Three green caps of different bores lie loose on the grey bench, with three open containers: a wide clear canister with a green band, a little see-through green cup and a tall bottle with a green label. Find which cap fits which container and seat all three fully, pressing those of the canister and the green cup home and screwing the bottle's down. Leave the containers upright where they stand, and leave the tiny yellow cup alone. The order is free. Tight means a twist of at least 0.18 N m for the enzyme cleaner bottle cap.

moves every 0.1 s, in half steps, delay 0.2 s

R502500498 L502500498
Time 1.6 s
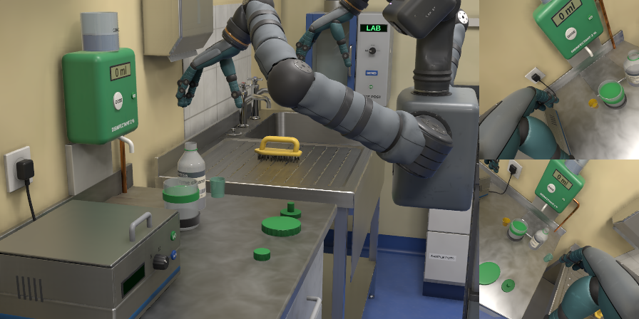C515 R550545649500600500404500530096t515488623i521606624m504606625r487607622l472604602e632523664 L484559589500600500595500470096t515512623i521394624m504394625r487393622l472396602e521540522

hold
Li501500500r500511501l500502501
Li502500500m501500500r500542494l502524507
Li502500500m502500500r502563467l506554496
Lr503549448l507560468
Ll505537455
Lr501503481l501510466
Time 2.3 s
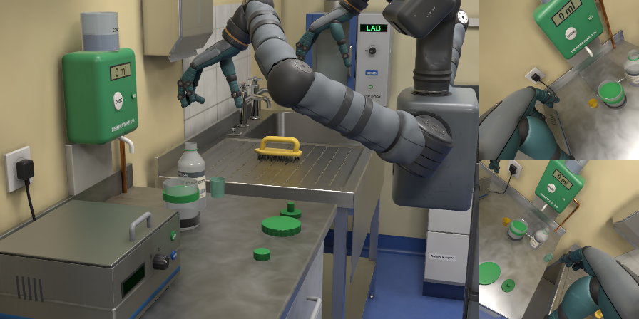C515 R550545649500600500404500530096t515488623i521606624m504606625r487607622l472604602e632523664 L484559589500600500595500470096t515512623i523395624m505394625r489451601l476439605e521540522

Ll500500486
Lr500500498l500498495
L508506500r500499496l500499497
L514518506500502500500
L523534515r500500498
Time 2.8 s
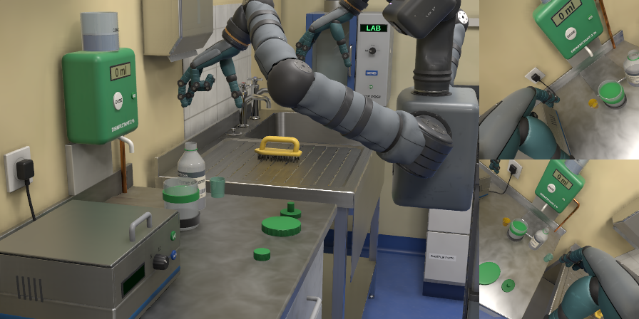C515 R550545649500600500404500530096t515488623i521606624m504606625r487607622l472604602e632523664 L485559589500600500595500470096t515512623i523394624m506394625r490460569l479461561e521540522

L533550523500504500500r500500499
L541564529500506500500
L547574530500506500500
L549578534500506500500
L551578534502506500500e489522518
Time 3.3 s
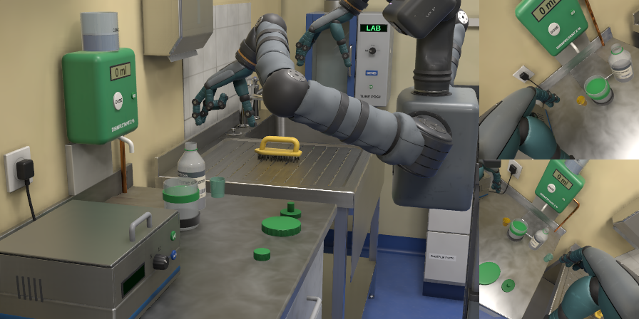C515 R550545649500600500404500530096t515488623i521606624m504606625r487607622l472604602e632523664 L492572596500600500594500467096t515512623i523394624m506394625r490460566l478461560e519544523

L551578534502506500500
L551578534500506500500
L549580534500506500500
L549578534500506500500
L549578534500506500500
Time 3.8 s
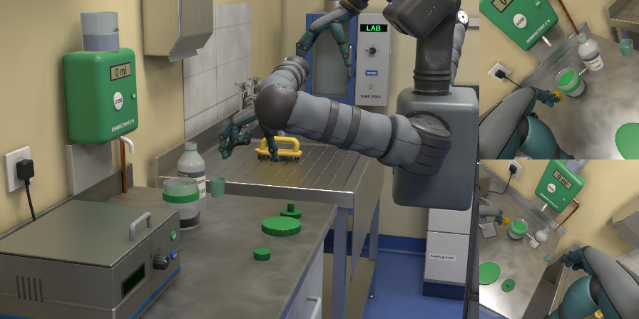C515 R550545649500600500404500530096t515488623i521606624m504606625r487607622l472604602e632523664 L506594606500600500592500461096t515512623i523394624m506394625r490460566l478461560e516551529

L549578534500506500500
L549574532502506500500e498532546
L545570531502506500500
L537558523500504500500
R502498496 L527542517500504500500
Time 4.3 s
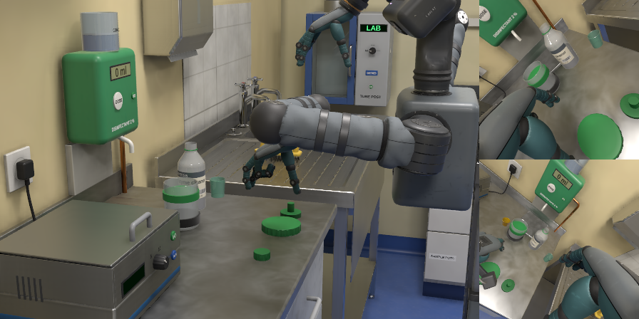C515 R550545650500600500404500530096t515488623i521606624m504606625r487607622l472604602e632523664 L519615616500600500590500456096t515512623i523394624m506394625r490460566l478461560e514560542

L516524509
L508508502
hold
hold
hold
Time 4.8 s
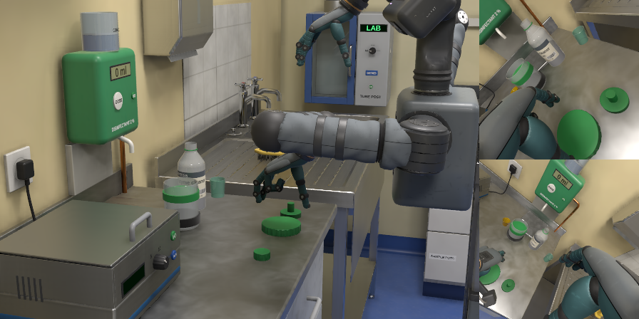C515 R550545649500600500404500530096t515488623i521606624m504606625r487607622l472604602e632523664 L524624620500600500589500454096t515512623i523394624m506394625r490460566l478461560e514566549

hold
hold
L502498496
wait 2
L500504496
L500524498
L500546498
L500554498
L502550498e502522508
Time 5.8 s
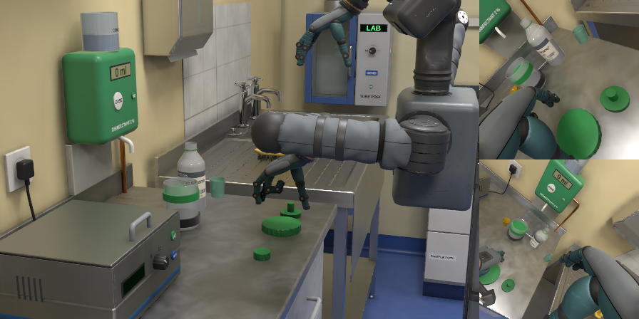C515 R550545649500600500404500530096t515488623i521606624m504606625r487607622l472604602e632523664 L524626619500600500589500454096t515512623i523394624m506394625r490460566l478461560e514567549

L502540498e502520506
L502530498e500518500
L502516498
hold
hold
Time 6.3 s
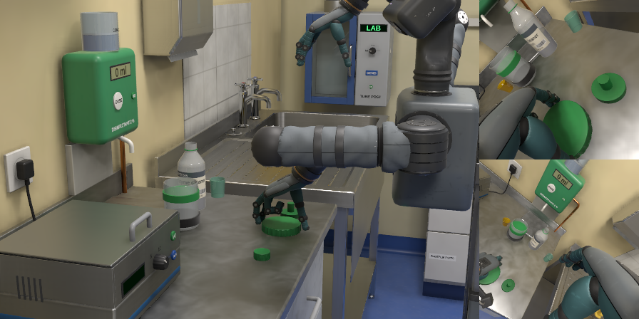C515 R550545649500600500404500529096t515488623i521606624m504606625r487607622l472604602e632523664 L524638620500600500589500454096t515512623i523394624m506394625r490460566l478461560e515574550

hold
Lt500495501i500508501m500506500
Lt500489501m500511500
Lt500492501i501507501m500512500
Lt500499500i501500500m500505500
Lt500491502i500504501m500502500r500500499l501500499
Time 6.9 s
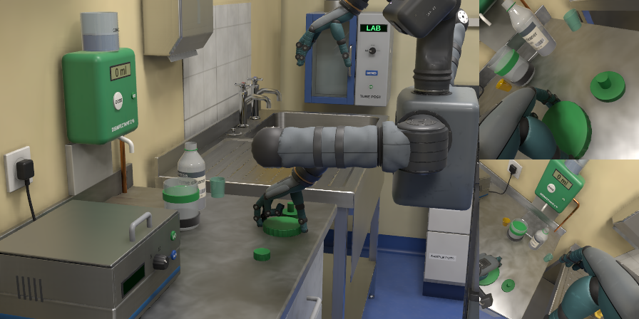C515 R550545649500600500404500530096t515488623i521606624m504606625r487607622l472604602e632523664 L524639620500600500589500454092t515507624i523401625m506400625r490460566l478461560e515574550

Lt500481503i499508501m500505500r500500497l501500497
Lt500475502i499511501m500509500
Lm500511501r500500497l501500497
L500486498i499512501m500512500r500500497l501500497
L498462498i499513502r500500497
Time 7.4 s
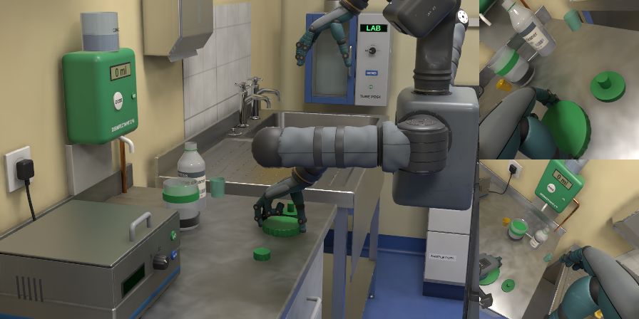C515 R550545649500600500404500530096t515488623i521606624m504606625r487607622l472604602e632523664 L524639620500600500589500454088t515504625i524402625m506401625r490460564l479461558e515574550

L490440498500502500500r500500497l500500498
L478424501
L464416503500504500500i499512502r500499497l500500498e499450482
L456416503e501448480
L448420506500504500500
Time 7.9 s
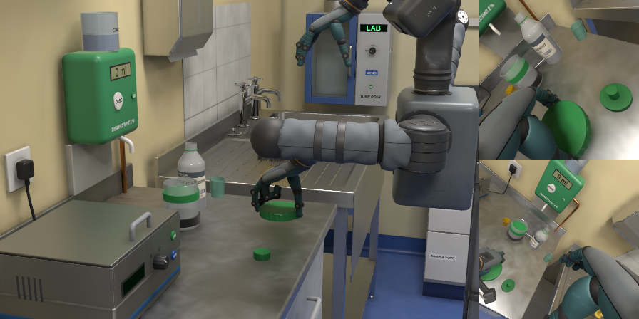C515 R550545649500600500404500530096t515488623i521606624m504606625r487607622l472604602e632523664 L521627620500600500588500453087t515504624i524402625m506401625r491460560l479461554e514568548

L438430508500506500500r499499498l500499499
L426444508500508500500
L416458511502508500500
L410472511502506500500r500498499l500499499
L408486511500506502500
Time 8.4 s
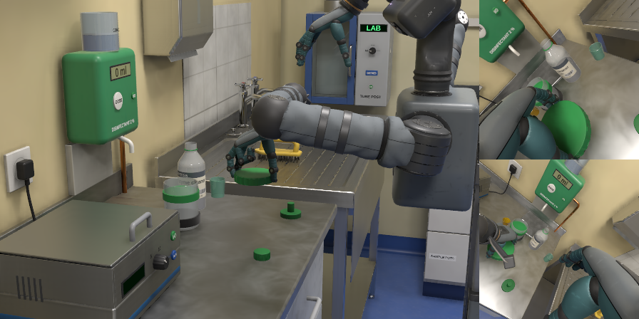C515 R550545649500600500404500530096t515488623i521606624m504606625r487607622l472604602e632523664 L505607623500600500586500449087t515504624i524402625m505401625r490459557l479460552e514558543

L408496513500508502500e501510524
L406498513500508502500e503512532
L410500511500508502500e507512536
L420500511502506502500
L436500508502504502500
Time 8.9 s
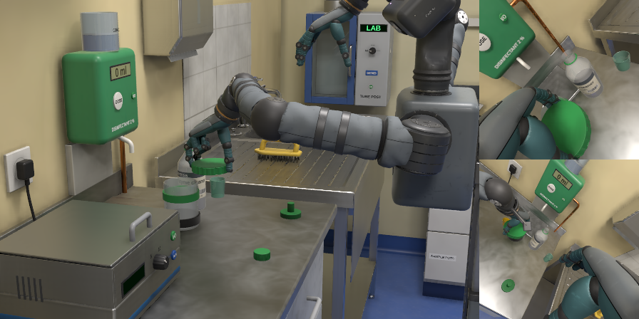C515 R550545649500600500404500530096t515488623i521606624m504606625r487607622l472604602e632523664 L479603627500600500582499443087t515504624i524402625m505401625r490457556l478459551e515560547

L458500505500504502500
L478502501
L494500498
hold
hold
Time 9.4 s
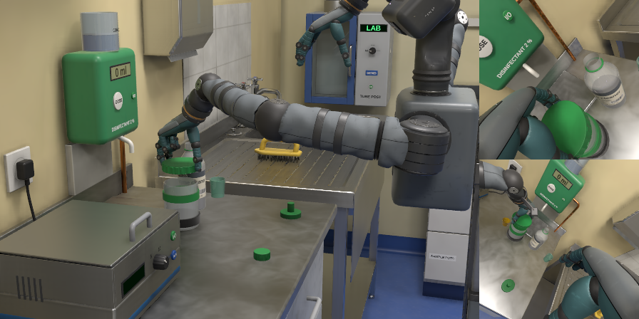C515 R550545650500600500404500530096t515488623i521606624m504606625r487607622l472604602e632523664 L463603629500600500580500440087t515504624i524402625m505401625r490457556l478459551e517562556

hold
hold
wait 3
L502518498
L502536500
L502538500500502502500
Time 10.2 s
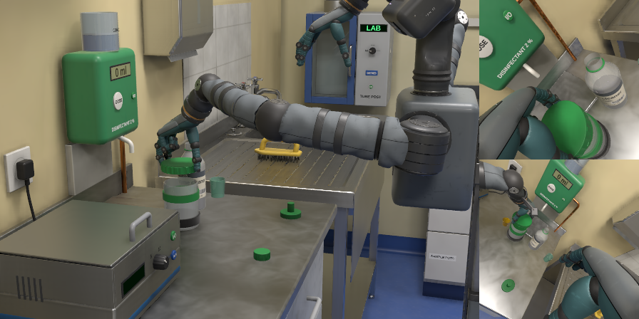C515 R550545649500600500404500530096t515488623i521606624m504606625r487607622l472604602e632523664 L463603629500600500580500440087t515504624i524402625m505401625r490457556l478459551e517562557

L502528498
L502520496
L504518496
L504516496
L502516498
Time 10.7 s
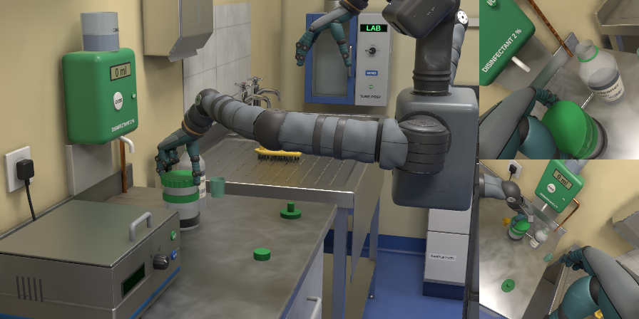C515 R550545649500600500404500530096t515488623i521606624m504606625r487607622l472604602e632523664 L463612630499600500579501439087t515504624i524402625m505401625r490457556l478459551e517567556

hold
L504502496
L504500496
hold
Lt501474501i498515501m501514500
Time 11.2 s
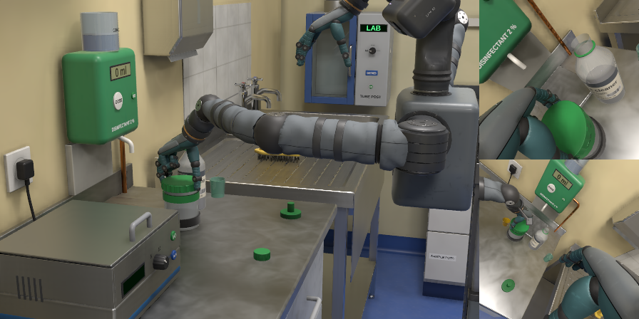C515 R550545649500600500404500530096t515488623i521606624m504606625r487607622l472604602e632523664 L463615630499600500579501439087t515504624i524402625m505401625r490457556l478459551e516569556

L502506496t502458498i498523501m501522499r500500501
L502510496t503452496i498526501m501525498
L504516496t503451495
L502520496r500500499l500499500
L502526496i497526501m500525498
L502530498
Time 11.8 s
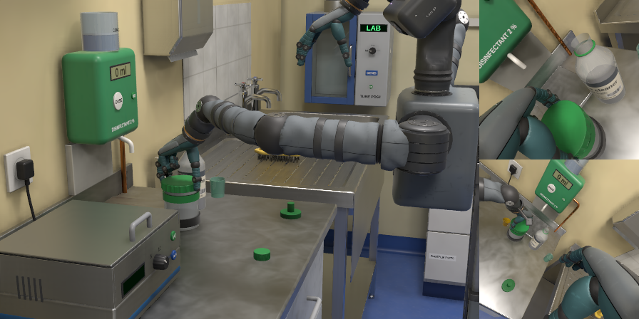C515 R550545649500600500404500530096t515488623i521606624m504606625r487607622l472604602e632523664 L463615630498600500579502439086t515503625i524403625m506402625r490457557l478459551e516569556

L502530496t503451495i498525501m500524498
hold
L502528496
hold
L502526496
L502520496
L502512496
L502504496
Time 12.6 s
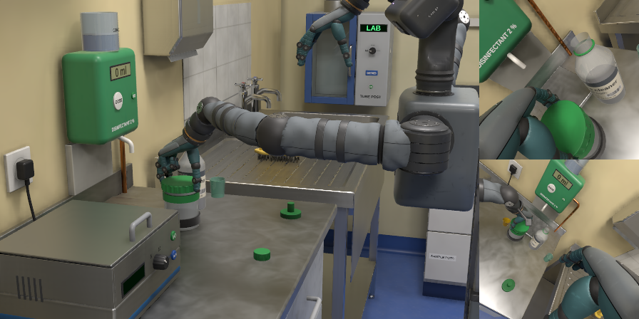C515 R551545649500600500404500530096t515488623i521606624m504606625r487607622l472604602e631523664 L463615630498600501579503439086t514503624i524403625m505402625r490457556l478458551e517570556

L504498496
L504490496500500498500
L504486496
L504486498
hold
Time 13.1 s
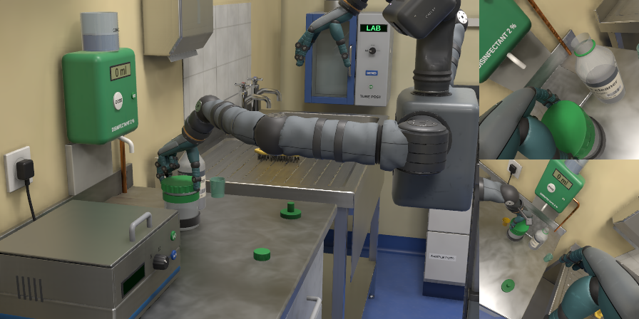C515 R550545650500600500404500530096t515488623i521606624m504606625r487607622l472604602e631523664 L463615630499600500579501439086t515503624i524403625m505402625r490457556l478458551e516569556

hold
hold
L504504496
L504510496
L502508496
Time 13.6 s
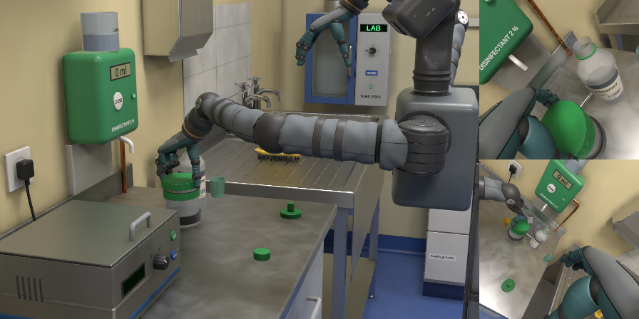C515 R550545649500600500404500530096t515488623i521606624m504606625r487607622l472604602e632523664 L463613630499600500579501439086t515503624i525403625m505402625r490457556l478458551e516568556

hold
hold
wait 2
Ri501500500r500492501l500499501
Ri502500500m501500500r500462496l502480507
Rm502500500r502438471l505448498
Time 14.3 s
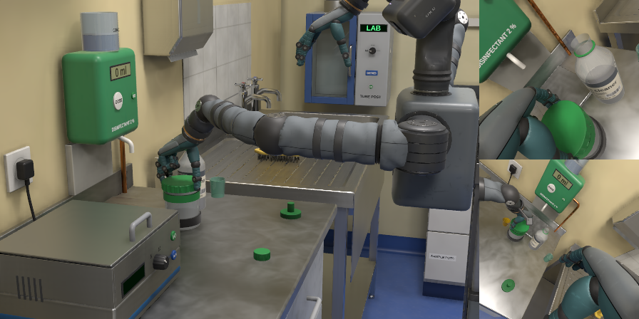C515 R550545649500600500404500530096t515488623i521606624m504606625r487606622l472604602e632523664 L463615630499600500579501439086t515503624i525403625m505402625r490457556l478458551e516569556

Rm502500500r503448450l507438471
Ri501500500r503476452l505461452
Rl502488464
Rl500501484
hold
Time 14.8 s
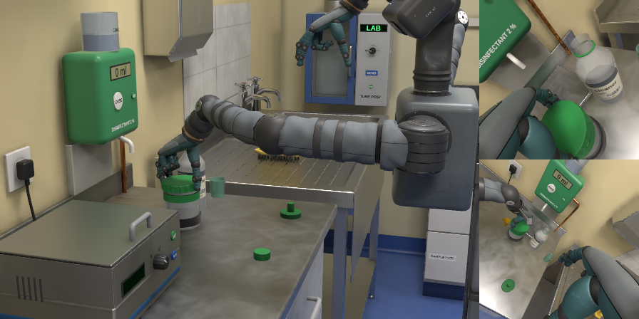C515 R550545649500600500404500530096t515488623i523605624m506606625r490540571l479537569e632523664 L463615630499600500579501439086t515503624i525403625m505402625r490457556l478458551e516569556

R502510500500498500500t500505501i500491501m500494500r500500499l500501497 Lt501475501i499513502m500512500
R504532504500494500500t500511501i500486501m500489500 L504498496t500499500i500501500m500501500
R504558508500488500500t500511501i500487500m500488500 L504496496t500501500i500499500m500499500
R506578512500484500500t500513500i500490500m500488500 Lt500501500i500499500m500499500
R506592514500482500500t500505500i500495500m500495500 L506484494t500501500i500498500m500498500e500484498
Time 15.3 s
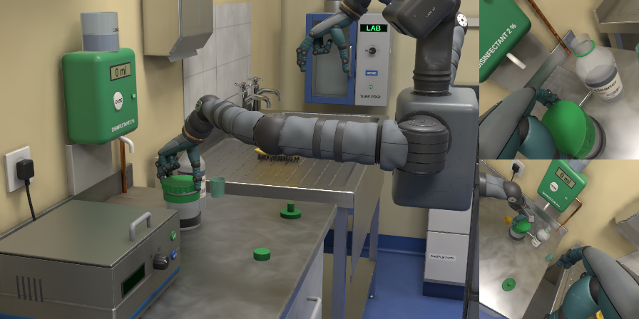C515 R550550650500600500404500526085t515496624i524593626m506598625r490540566l478539560e632525666 L463615630499600500579501439089t515505624i525401625m505401625r490457556l478458551e516569556

R507598516502480500500t500505500i500497500m500495500 L512466488500502500500t500501500i500498500m500497500e498474488
R506584512502482500500t500505500i500498500 L513462480502504498500t500504500i499496500m500495500r500502504l501502502e493484480
R504554504500488500500t501519499i500491500m500491499r500500498l501500498 L517476477502504498500m501497500r500501504l500501503e493492474
R502534500500494500500t500503500i500499500m500499500r499500500l501500500 L517488475502504498500r500502507l501502506
R504528502502494500500t500496500i500503500m501500500r500500501 L517490475502506498500l500501504
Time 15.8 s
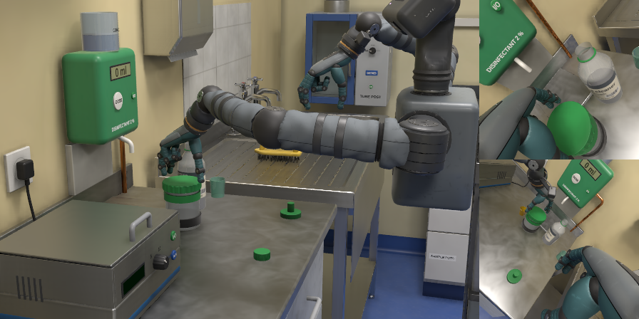C515 R551573655500600500400500510064t515507624i524586625m506588625r490540566l478539560e633546680 L465609628500600501578501438096t515509624i525396625m505396625r490458558l478459552e515565552

R504528504500494500500t499492500i500505500m500502500r500500501 L519490477502506498500r500500503l500500502
R504528504500494500500e489546516 L519490479500506498500r500500502l500500502
R504530504500496500500e490540510 L517490479500506498500r500500502
R500542500502492500500e510518500 L525490469502508496500
R492570498502484500500e530486485 L542490447504510496500r500500501l501500501
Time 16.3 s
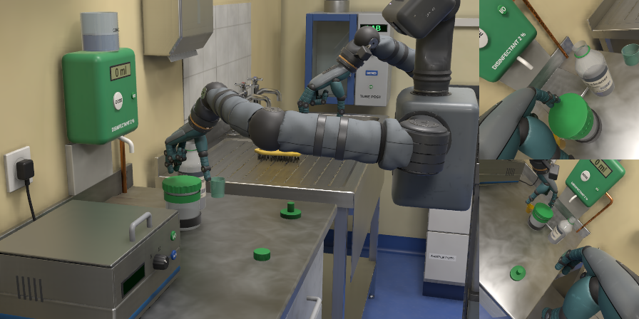C515 R551581656500600500400500504063t515508624i524586625m506586625r490540566l479539560e630559685 L469606622501600502575500434096t515510624i524396625m506396625r490459564l478460558e514564543

R486590494500480500500e524488489 L558488428504514496500
R475596485500478500500e488514508 L563492422504516494500
R461592475500478500500 L564498424504516494500l500501501
R449588468500480500500 L562504424504516494500
R445578464500480502500 L562510424504516494500
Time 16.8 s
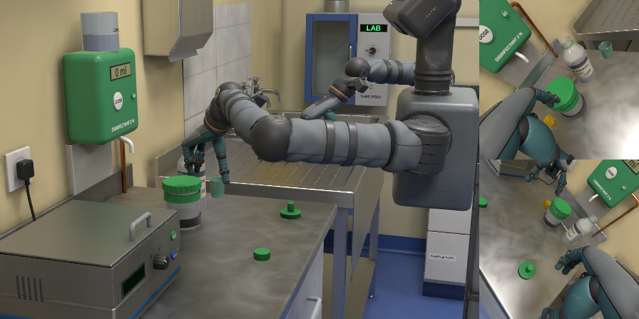C515 R547603654500600500401500488064t515507624i524586625m506586625r490540566l479539560e633561684 L483604606505600505566500425096t515510624i524396625m506396625r490459566l479460559e514564523

R449568462500482502500 L562522424504514494500
R459556465502486500500 L560536428504516494500
R471540475502490500500 L554550434502516492500
R484524487 L546558442502514494500
R494510494500498502500 L541558455504512496500
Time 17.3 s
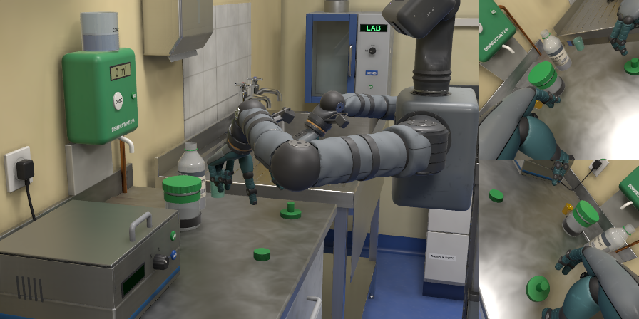C515 R533622645501600500404501471064t515507624i524586625m506586625r490540566l479539560e613582689 L499610587511599507555500416096t515510624i524396625m506396625r490459566l479461560e522569499

L533552465502510496500
L521538475500508496500
R502498500500500500500 L511522484
L506508492
hold
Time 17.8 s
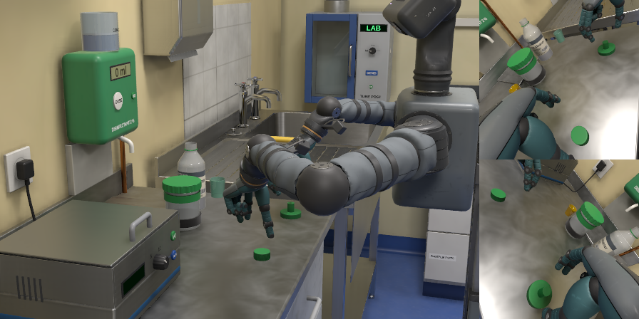C515 R531624644500600500405500470064t515507624i524586625m506586625r490540566l479539560e610586688 L507623576515599508547500412096t515510624i524396625m506396625r490459566l479461560e531575488

hold
hold
L502500500502500500500
R504500500 L502500502
hold
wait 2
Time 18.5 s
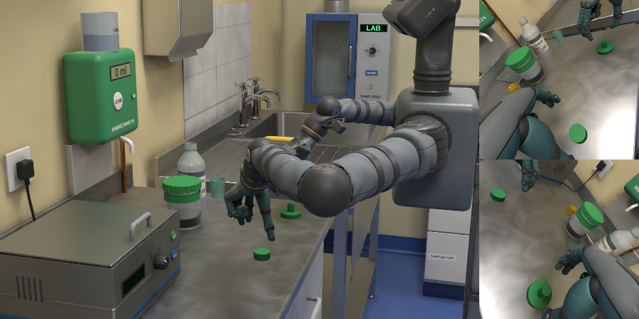C515 R531624644500600500405500470064t515507624i524586625m506586625r490540566l479539560e610585688 L508624576515598509547500412096t515510624i524396625m506396625r490459566l479461560e532576487

R502522498
R502546498
R502556500
R502552500
R504540498
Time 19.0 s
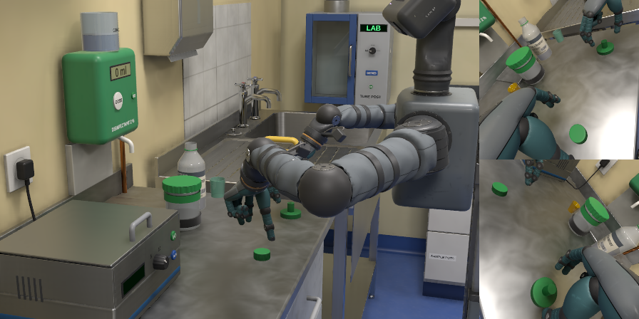C515 R531630644500600500405500470064t515507624i524586625m506586625r490540566l479539560e610587688 L508624576515598509547500412096t515510624i524396625m506396625r490459566l479461560e532576487

R502528498
R502516498
hold
hold
hold
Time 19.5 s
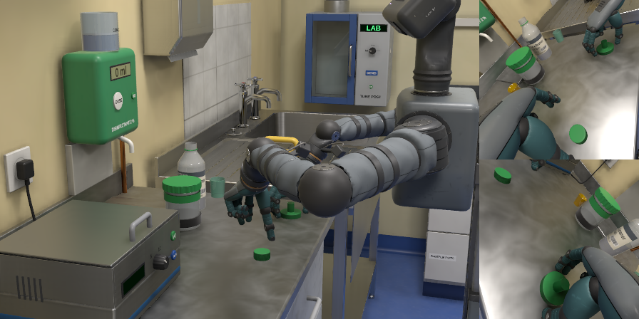C515 R531639644500600500405500470064t515507624i524586625m506586625r490540566l479539560e611590687 L508624576515598509547500412096t515510624i524396625m506396625r490459566l479461560e532576487

R502498500t500507500i500495500m500495500
Rt500513500i500489500m500489500
Rt500512500i500488500m500488500
Rt500502500i500499500m501500500
Rt501509499i500499499m500499499r500500498l500500499
Rt501517497i499496499m500495498r500500497l500500497
Rt501519497i499492499m499492498r500500497
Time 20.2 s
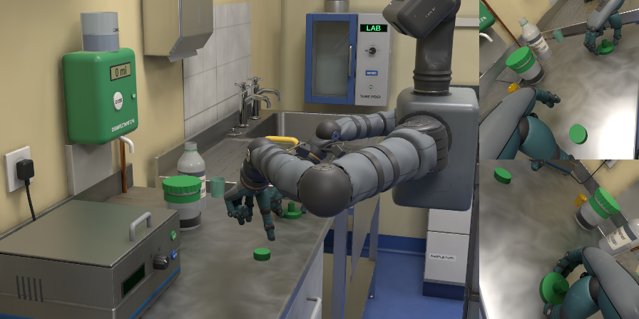C515 R531639644500600500405500470049t515514625i524578626m506578625r490540566l479539560e611589687 L508624576515598509547500412096t515510624i524396625m506396625r490459566l479461560e532576487

Rt501519497i499489499m500489498r500500497l501500497
R500488500i499488499m500488498r500500497
R496466504500502500500r500500497l501501498
R481452519500510500500t501519496r500500497l500500498
R459456537500518500500
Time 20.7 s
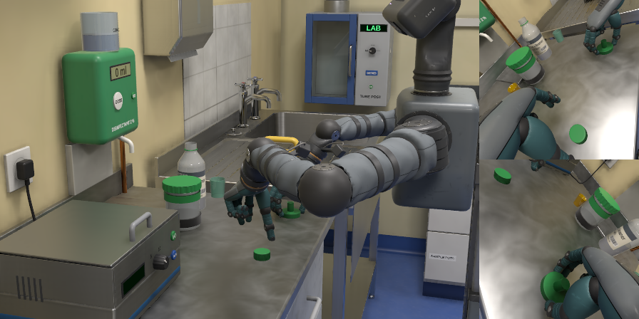C515 R531638644500600500405500470044t515518624i524577625m506578625r490540562l479539556e611589687 L508624576515598509547500412096t515510624i524396625m506396625r490459566l479461560e532576487

R442464550500524500500i499492499m500492498r500501497l500500498
R434470556500528500500
R432474558500530500500
R432476560502530500500m500491498r499501499l500501499
R434476560502530500500
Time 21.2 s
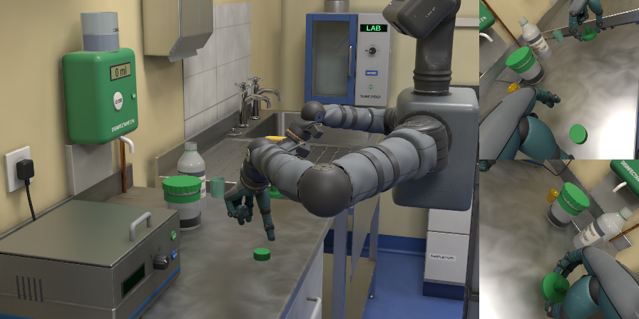C515 R519627655500600500401500487043t515519624i523576625m506577625r491541558l479540553e602591686 L508624576515598508547500412096t515510624i524396625m506396625r490459566l479461560e532576487

R434476560502530502500
R434476558502528502500r500502499l500501499
R432476558500528502500
R434478558500528502500
R442480552502526500500
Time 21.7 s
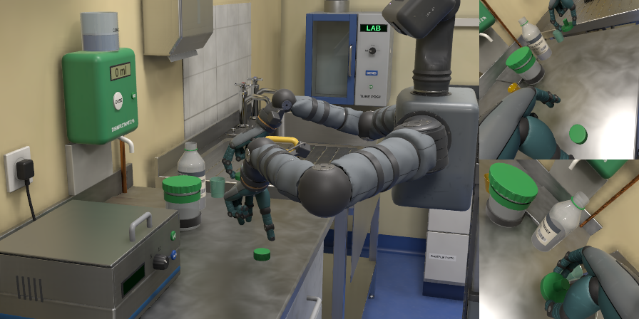C515 R500621672501600500401501515043t515519624i523576625m507577625r490542556l478541552e586592683 L508624576515598508547500412096t515510624i524396625m506396625r490459566l479461560e532576487

R453482542502522502500
R467486531502516502500
R481492519502510502500
R494496506
R502498502
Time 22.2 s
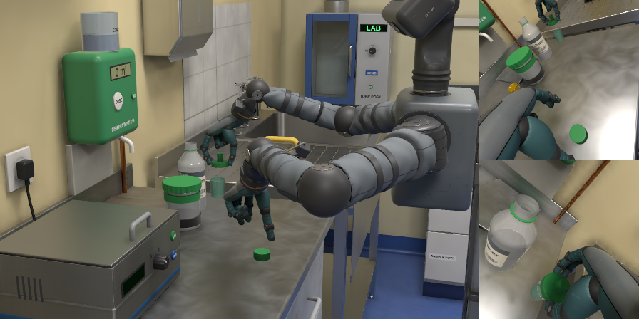C515 R484616685501600499407501536043t515519624i523577625m507577625r490543556l478542551e571587677 L508624576515598509547500412096t515510624i524396625m506396625r490459566l479461560e532576487

hold
hold
R502518498
R502536498502500500500
R502542500
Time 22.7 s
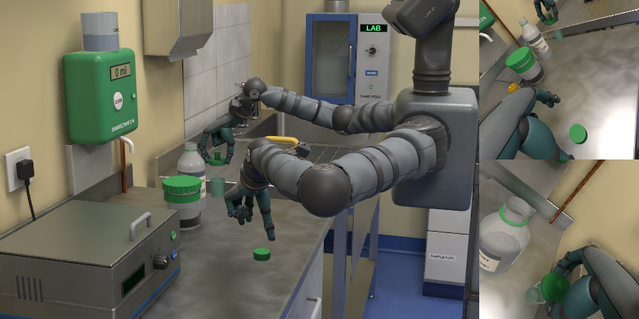C515 R483615686500600500407500538043t515519624i523577625m507577625r490543556l478542551e571587676 L508624576515598509547500412096t515510624i524396625m506396625r490459566l479461560e532576487

R504538500
R504530500
R502518500
R502516498
R502514498
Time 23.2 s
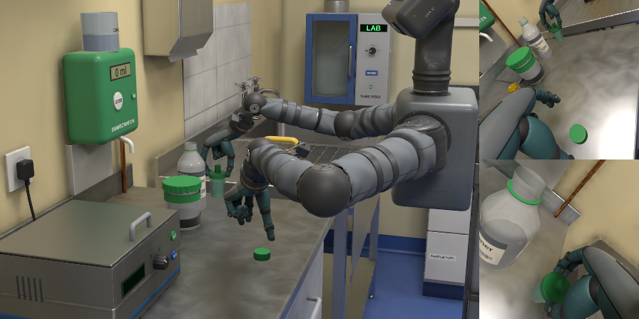C515 R483625686500600501407500538044t515518624i524577626m507578625r490543556l478542551e572591676 L508624576515598509547500412096t515510624i524396625m506396625r490459566l479461560e532576487

R504508498
hold
hold
R502500500
hold
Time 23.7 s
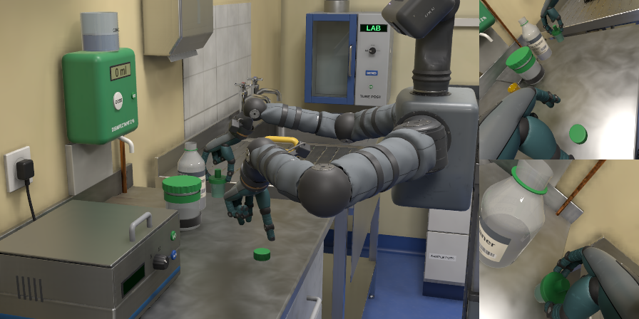C515 R483628686500600501407500538046t515517624i524578626m506579625r490543556l478542551e573592676 L508624576515598509547500412096t515510624i524396625m506396625r490459566l479461560e532576487

hold
R502504498t503525495i499488498m499487497
R502510500t504535490i499483497m499483495
R504516500t504536489m499482494
R504520498t504537488i498482496m500481494
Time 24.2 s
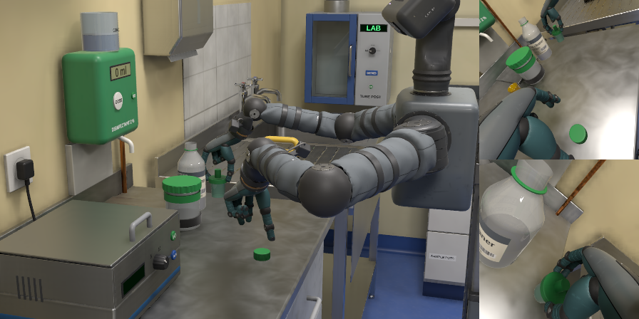C515 R483628686500600501407500538047t515517624i524578626m506579625r490543556l478542551e572592676 L508624576515598509547500412096t515510624i524396625m506396625r490459566l479461560e532576487

R504524500t504537489m500482495 L500500502
R504526500
R504526500
hold
hold
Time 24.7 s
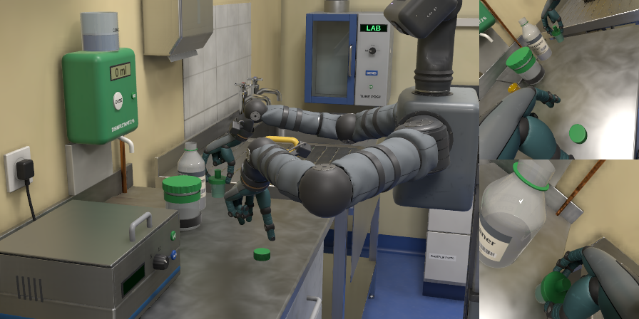C515 R483629686499600501407498538045t515517624i525576625m505577625r490543556l478542551e572592676 L508624576515598509547501412096t515510624i524396625m506396625r490459566l479461560e531576487

R504514500
R504504500
R504494500e498504496
R504488500
R504486498
